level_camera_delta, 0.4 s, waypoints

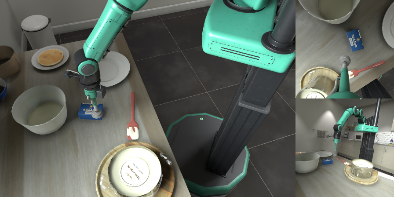R -205 763 530, -5 100 -1, 30 3 95, 40. Camera 870, 0 78 62, 100 1 0

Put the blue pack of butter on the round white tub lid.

R447530576500513501500
